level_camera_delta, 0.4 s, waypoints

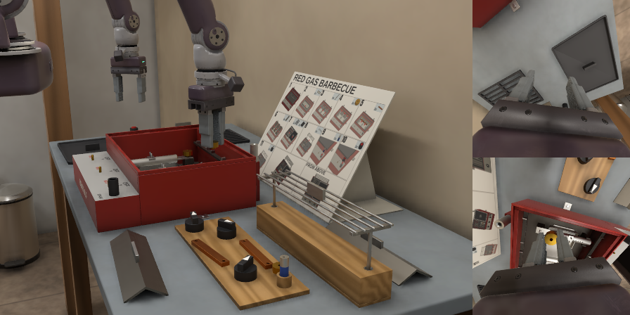R -56 282 1155, 0 100 -1, -66 -1 -75, 24. L -323 261 1627, -1 100 -1, -96 0 29, 64. Base. Camera 439, 0 27 96, 100 2 0

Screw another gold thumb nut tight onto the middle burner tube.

R479499585500423501477 L500500500500500500500 B500500500
